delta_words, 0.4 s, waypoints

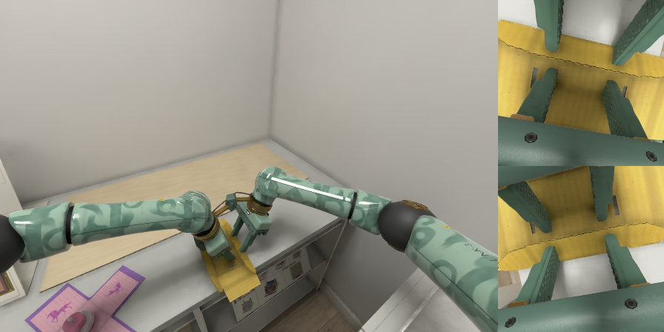R -29 503 349, -42 88 -23, -48 0 88, 50. L -65 513 326, 30 94 16, 47 0 -88, 50. Base. Camera 530, 0 56 83, 100 0 0

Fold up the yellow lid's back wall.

R left 4 near 1 tipright 1 L left 1 down 6 tipaway 0 open 1 B500500500
